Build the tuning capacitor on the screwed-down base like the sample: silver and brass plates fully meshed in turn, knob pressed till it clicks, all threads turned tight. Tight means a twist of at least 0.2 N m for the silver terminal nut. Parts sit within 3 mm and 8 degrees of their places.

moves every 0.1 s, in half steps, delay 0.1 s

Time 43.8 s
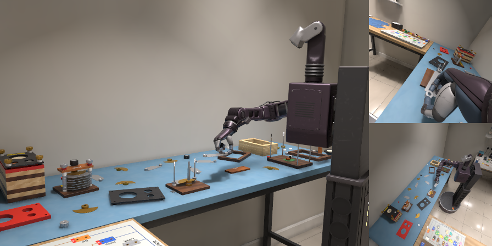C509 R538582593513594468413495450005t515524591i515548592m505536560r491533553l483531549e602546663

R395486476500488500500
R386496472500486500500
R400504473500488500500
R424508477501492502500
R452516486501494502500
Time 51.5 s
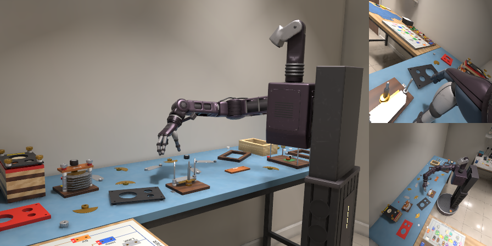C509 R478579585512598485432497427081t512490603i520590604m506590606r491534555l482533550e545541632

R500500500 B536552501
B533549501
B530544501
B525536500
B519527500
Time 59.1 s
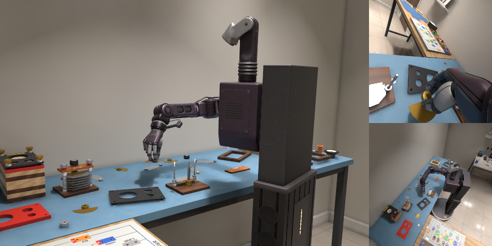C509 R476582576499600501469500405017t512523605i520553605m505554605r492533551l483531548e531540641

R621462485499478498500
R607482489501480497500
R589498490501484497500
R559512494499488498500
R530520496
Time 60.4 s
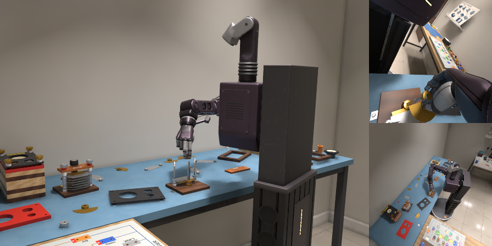C509 R502580573500600500485500401017t512523605i520553605m505554605r492533551l483531548e544540648

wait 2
R505504497504502502500
R509510499506506503500
R507512500
R503516498e503502501
R501520497
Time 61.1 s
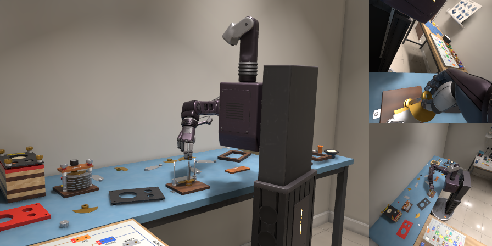C509 R504582574498600503482503402017t512523605i520553605m505554605r492533551l483531548e545540649

R499522498
R501524497
R501526497
R501528497
R499526498
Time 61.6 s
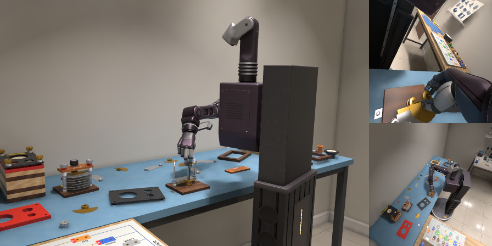C509 R504589574498600503482503402017t512523605i520553605m505554605r492533551l483531548e546544648

R499516498
hold
hold
hold
R499522498
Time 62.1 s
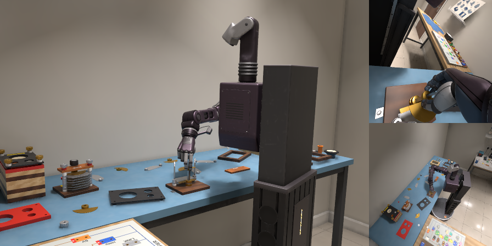C509 R504592574499600503482503402017t512523605i520553605m505554605r492533551l483531548e546546648

R499546498
R501552497
R499542498
R501524497
hold
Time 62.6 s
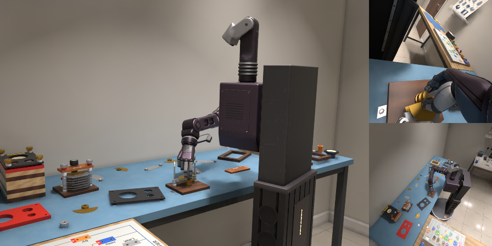C509 R504601574499600503482502402017t512523605i520553605m505554605r492533551l483531548e548551646

hold
hold
R499500498t501506499i499497499m500497499l500500501
Rt500499500i500499500m500499500l500500501
R499502498t500498500i500502500m500502500l501500500
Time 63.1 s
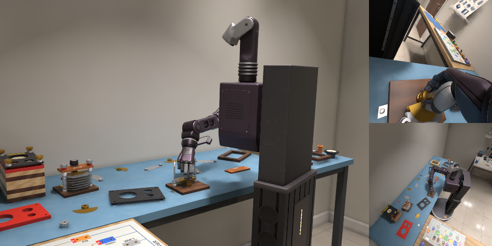C509 R504602574498600503482503402018t512523605i520553605m505554605r492533551l483531548e548552646

Rt500496500i500504500m500505500l501500500
Rt500491500i500512500m500510500r500500501l500501500
Rr500500502
Rt501495500i500507500m501505500l499501502
Rt501499500i500501500r500500502
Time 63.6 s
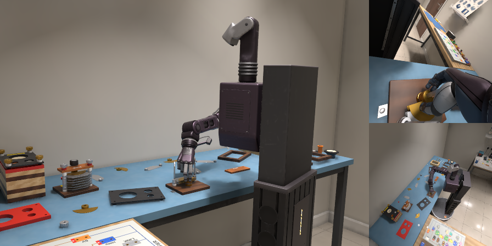C509 R504603574498600503482503402037t512514605i520564606m505564606r492533552l483532548e548552646

Rt500501500r500500502
Rl500501501
Rr500500502
R499498498
hold
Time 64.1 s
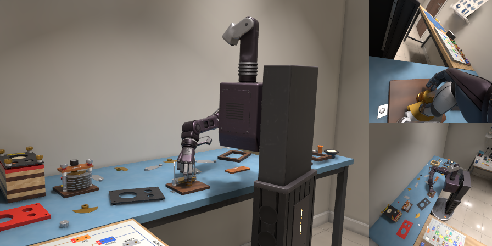C509 R504603574498600503482503402037t512515605i520564606m506564605r492533555l482533550e548552646

R501496497
R501482497
R499456498
R499428498
R501402497
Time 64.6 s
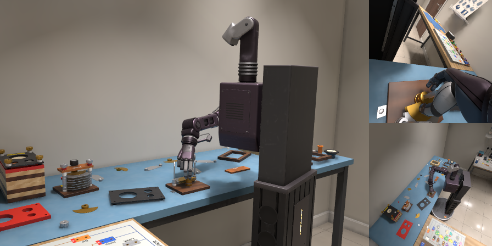C509 R504596574498600503482503402037t512515605i520564606m506564605r492533555l482533550e547547647

R498404504500504500500e494436513
R489426518499510498500
R481462543497518495500
R470490573495530491500
R469510583495534491500
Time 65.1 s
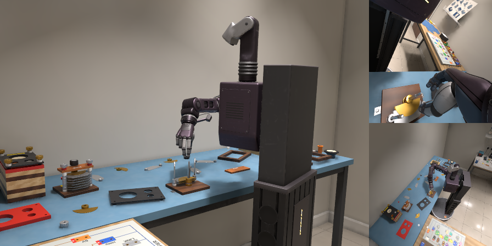C509 R501578580501600502473502404036t512515605i520564606m506564605r492533555l482533550e551537651

R477524569496528493500
R487522545498518497500
R495512519
hold
hold
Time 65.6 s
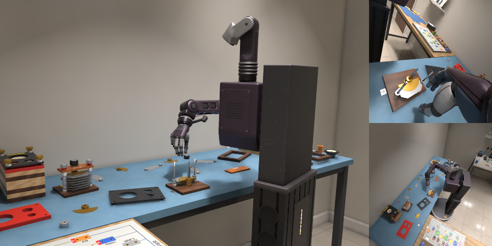C509 R497582593505600498456500410036t512515605i520564606m506564605r492533555l482533550e558539653

hold
Rt500498500i499504500m499496498
Rt500490501i497512501m499485489
Rt500481500i495520500m499474473
Rt501478498i495521498m500478465
Rt501484497i495514497m501488472
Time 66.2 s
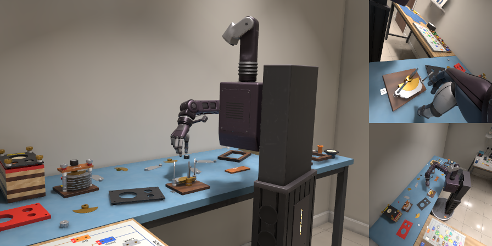C509 R497582593505600498456500410047t512502606i517580607m504543587r492533555l482533550e558539653

Rm501499485
Rt500496499m501499493
Rm500500495
Rt500503501i500498501m500499497
R497504515499508498500t500510500i499490500
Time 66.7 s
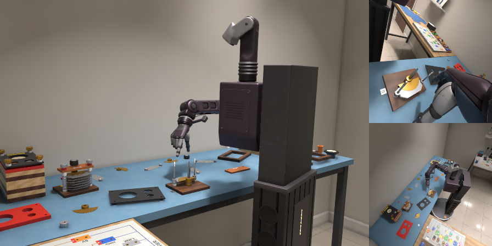C509 R497582593505600498456500410061t513489603i513589604m505537563r492533555l482533550e558539653

R495510542498516497500t500513495i500489497
R494516577496528493500t500514489i500487490
R495522607493538492500t500512487i500489487
R504524623492542493500t500511491i500490490
R514526628492544493500t501511495i501490495e569496504
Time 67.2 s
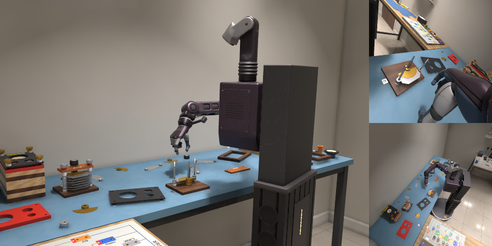C509 R496586612508599492437499422032t513508593i513570594m505536562r492533555l482533550e570540654

R526524624492542493500t501508499i501496500
R536524625490542494500t501510497i502490497m500500499r500501499l500500499
R547524621491542496500t500502500i500496500m499500500r500501500
R556524616491540496500i500497500m500501500r500500501
R564522611492538498500t500499501m500500501r500500501
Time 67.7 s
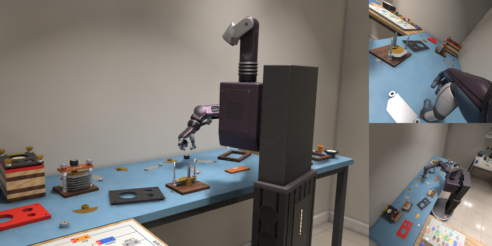C509 R505593645508598479412497452015t514520590i514559591m505536562r492534555l482533550e586540653

R571522607492538498500t501508497i502489496m500500499r500500499
R580522602492538498500t500498500i500501500m500499500r500500499e547494489
R586522596492536498500t500499501i500502501r500500501l500500501e537490492
R586520584493534500500i499506502m500500501r500500501
R580518569494530501500
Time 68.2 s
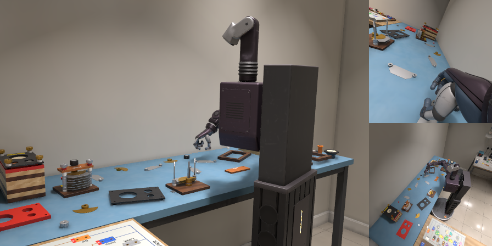C509 R525599672501595469401496485015t514520591i514559591m505536562r492534555l482533550e597539651

R560520548496522500500t500499500
R538522529497514499500
R516516512
R505506501
R499500498500500500500
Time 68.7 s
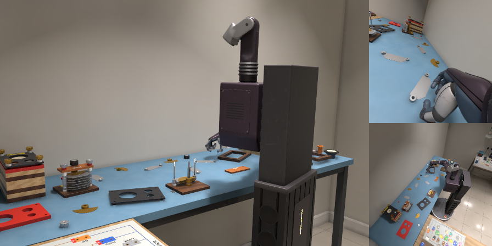C509 R537603681495594466400495499017t514519591i514560592m505536563r492534556l482533550e599540650

hold
R498500497
R501510486
R502522471
R501532462
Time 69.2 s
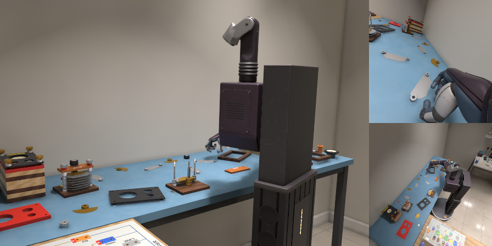C509 R537605680495594466400495499017t514519591i514560591m505536563r492534556l482533550e600541649

R499538463
R501536474
R499530487
R500518496
hold
